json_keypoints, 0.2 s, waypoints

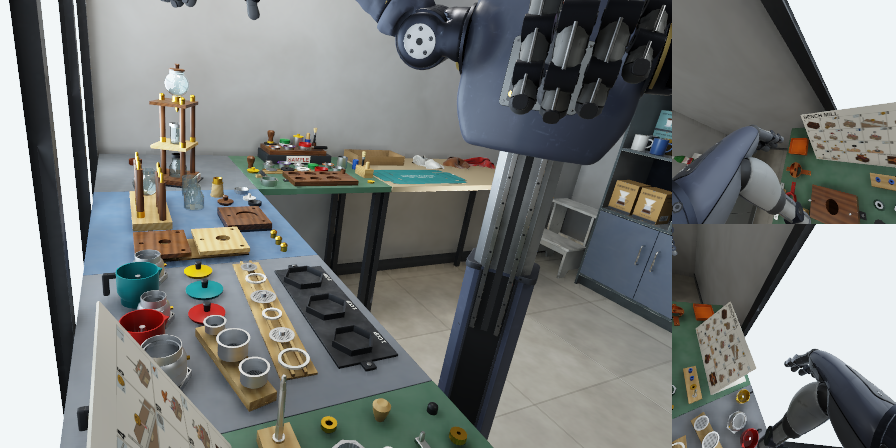R 523 -343 586, -1 0 -100, 100 0 -1, 96, tips 15 -12 123, 21 106 124, 4 106 125, -13 107 122, -28 104 102. L 636 37 533, -1 0 -100, -100 0 1, 96, tips 15 12 123, 21 -106 124, 4 -106 125, -13 -107 122, -28 -104 102. Base. Camera 971 59 538, -84 -41 -35, -47 87 11
{"right": {"points": [523.8, -343.5, 705.8, 465.1, -343.3, 586.1, 581.0, -343.3, 585.4], "thumb": [14.9, -12.0, 123.1], "index": [21.1, 105.6, 124.2], "middle": [3.9, 106.3, 125.3], "ring": [-12.5, 106.7, 121.6], "little": [-28.2, 104.4, 102.2]}, "left": {"points": [636.8, 37.0, 653.1, 578.0, 37.1, 533.5, 694.0, 37.3, 532.7], "thumb": [15.1, 12.0, 123.1], "index": [21.1, -105.7, 124.2], "middle": [4.0, -106.2, 125.3], "ring": [-12.5, -106.9, 121.5], "little": [-28.1, -104.4, 102.2]}, "base": [0.0, 0.0, 0.000]}

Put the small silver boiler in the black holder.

{"right": {"points": [517.4, -342.1, 708.7, 459.4, -342.0, 588.7, 575.4, -342.0, 588.6]}, "left": {"points": [630.5, 38.5, 656.1, 572.4, 38.5, 536.2, 688.4, 38.6, 536.0]}, "base": [21.1, -0.3, -0.030]}
